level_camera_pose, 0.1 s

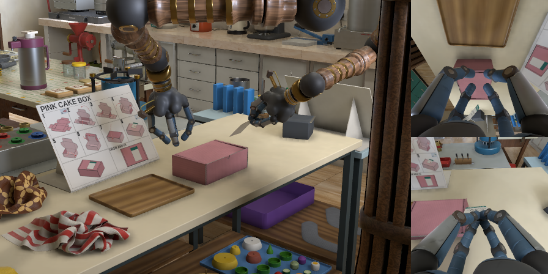R 177 564 2078, -61 56 57, 77 59 24, 1, tips 0 -9 179, 11 1 179, 0 12 178, -11 1 180. L -99 577 1887, 19 96 21, -98 21 -6, 34, tips 0 27 179, 27 0 179, 0 -27 179, -27 0 179. Base. Camera 734, 0 29 96, 100 0 0
R544641770439556557577559524001t500500500i500500500m500500500r500500500 L475644722519596521402521494034t500500500i500500500m500500500r500500500 B500500500

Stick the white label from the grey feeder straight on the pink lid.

R536642763441556558578559522000t500509495i488499493m500488493r515499491 L482644732516598512402517493035
